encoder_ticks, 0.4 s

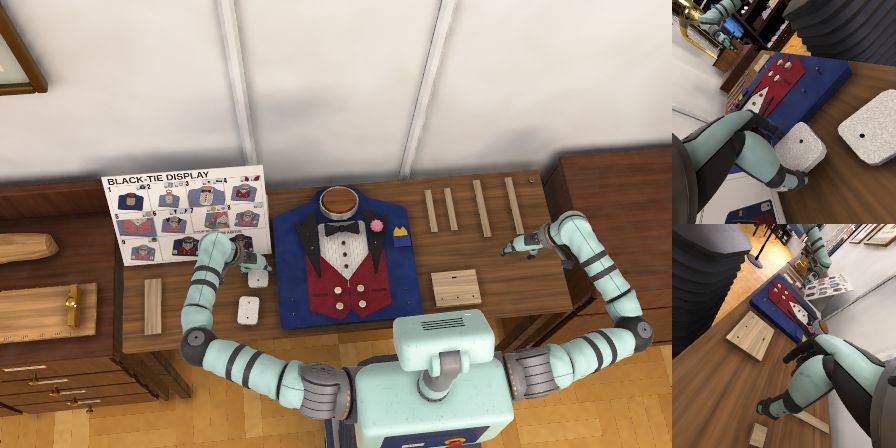R joints 21 77 -10 106 137 -91 -28, 400 -337 999, -1 0 -100, 21 98 0, 40, tips 13 3 104, 12 76 105, 6 36 63. L joints 45 75 -51 80 148 -85 -65, 452 370 905, 1 -1 -100, 3 100 -1, 34, tips 13 -7 105, 13 -72 106, 6 -37 56. Torso joints 281. Base. Camera -230 284 2761, 40 -7 -91, -11 -99 3
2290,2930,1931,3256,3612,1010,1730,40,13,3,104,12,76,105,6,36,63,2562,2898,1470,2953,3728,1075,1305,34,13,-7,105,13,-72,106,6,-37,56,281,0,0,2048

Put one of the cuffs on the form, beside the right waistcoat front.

2291,2930,1931,3256,3612,1010,1731,41,13,3,104,12,76,105,6,36,62,2516,3000,1487,3186,3690,1202,1385,19,13,-16,104,13,-65,106,6,-38,53,280,0,0,2048
